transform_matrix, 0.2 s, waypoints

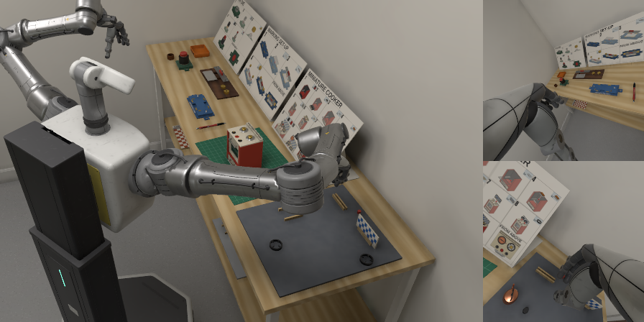R 537 -521 145, -1 0 -100, 85 -53 -1, 22, tips 15 32 135, 25 70 136, 7 70 136, -11 44 71. L 465 379 378, 0 0 -100, -95 -32 0, 104, tips 9 10 133, 25 -112 135, 6 -113 135, -11 -113 131. Base. Camera -575 -926 1148, 64 44 -63, 59 -81 3
right matrix: 0.530 0.848 -0.007 0.537 0.848 -0.530 0.004 -0.521 -0.001 -0.008 -1.000 0.145; gripper: 0.022; thumb: 0.015 0.032 0.135; index: 0.025 0.070 0.136; middle: 0.007 0.070 0.136; ring: -0.011 0.044 0.071
left matrix: 0.315 -0.949 0.000 0.465 -0.949 -0.315 0.000 0.379 0.000 0.000 -1.000 0.378; gripper: 0.104; thumb: 0.009 0.010 0.133; index: 0.025 -0.112 0.135; middle: 0.006 -0.113 0.135; ring: -0.011 -0.113 0.131
base: 0.000 0.000 0.000

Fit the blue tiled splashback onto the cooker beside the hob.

right matrix: 0.538 0.843 -0.008 0.529 0.843 -0.538 0.004 -0.578 -0.001 -0.009 -1.000 0.131; thumb: 0.016 0.032 0.135; ring: -0.011 0.043 0.071
left matrix: 0.316 -0.949 0.000 0.465 -0.949 -0.316 0.000 0.379 0.000 0.000 -1.000 0.378
